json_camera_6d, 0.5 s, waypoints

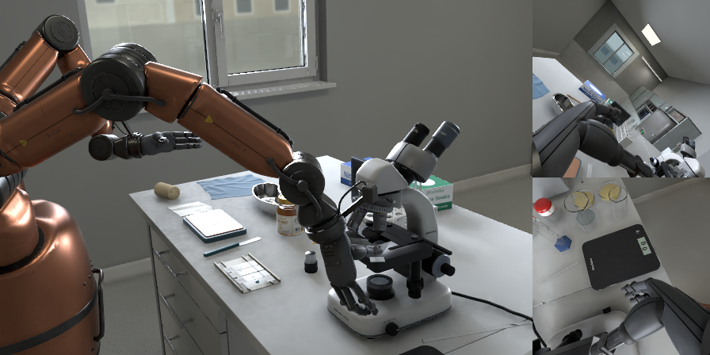R 176 167 899, 71 38 59, -18 91 -37, 81, tips 13 -10 103, 18 89 104, 3 89 105, -11 87 103. L -209 -95 1369, 71 7 -70, -70 16 -70, 81, tips 13 10 103, 18 -89 104, 3 -89 105, -11 -90 102. Camera 573, -5 -95 -30
{"right": {"position": [0.176, 0.167, 0.899], "rotation": [0.678, -0.156, -0.719, -0.182, 0.911, -0.369], "gripper": 0.081, "thumb": [0.013, -0.010, 0.103], "index": [0.018, 0.089, 0.104], "middle": [0.003, 0.089, 0.105], "ring": [-0.011, 0.087, 0.103]}, "left": {"position": [-0.209, -0.095, 1.369], "rotation": [-0.066, -0.985, -0.160, -0.700, 0.161, -0.696], "gripper": 0.081, "thumb": [0.013, 0.010, 0.103], "index": [0.018, -0.089, 0.104], "middle": [0.003, -0.089, 0.105], "ring": [-0.011, -0.090, 0.102]}}

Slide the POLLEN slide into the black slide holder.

{"right": {"position": [0.172, 0.173, 0.907], "rotation": [0.661, -0.149, -0.736, -0.198, 0.910, -0.363], "gripper": 0.081, "thumb": [0.013, -0.011, 0.103], "index": [0.018, 0.089, 0.104], "middle": [0.003, 0.089, 0.105], "ring": [-0.010, 0.090, 0.102]}, "left": {"position": [-0.209, -0.095, 1.369], "rotation": [-0.067, -0.985, -0.160, -0.700, 0.161, -0.696], "gripper": 0.081, "thumb": [0.013, 0.010, 0.103], "index": [0.018, -0.089, 0.104], "middle": [0.003, -0.089, 0.105], "ring": [-0.011, -0.090, 0.102]}}
